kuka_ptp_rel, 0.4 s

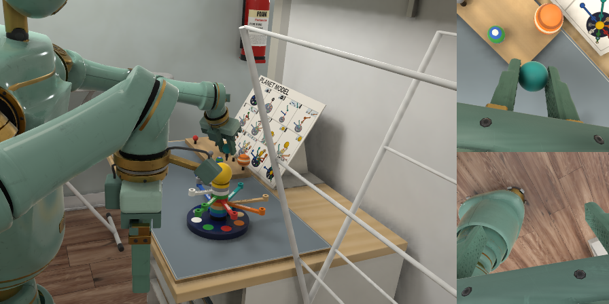R joints 139 88 -109 134 149 -128 93, 338 -367 245, 0 0 -100, 0 -100 0, 110. L joints 73 53 -65 104 85 -120 -47, 568 361 118, 33 37 -87, 75 -66 0, 28. Torso joints 252. Base. Camera 353 -890 601, 16 92 -36, 99 -15 7

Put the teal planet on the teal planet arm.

R: PTP_REL {A1 0.04, A2 0.00, A3 0.03, A4 0.02, A5 0.08, A6 -0.06, A7 0.07}
L: PTP_REL {A1 5.00, A2 -14.60, A3 -6.23, A4 -2.71, A5 7.54, A6 -11.89, A7 17.74}
L: GRIP(0.3)
